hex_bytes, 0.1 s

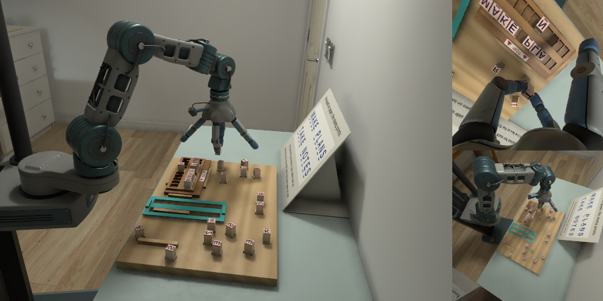R -8 519 1118, 1 100 0, 19 0 98, 17, tips 0 -17 157, 119 0 143, 0 18 157, -120 0 142. Base. Camera 635, 1 43 90, 100 -3 0

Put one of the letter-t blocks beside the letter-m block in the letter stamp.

85D6D47FF7F8806A79EA48008008008108007F0800800800800800800800800800
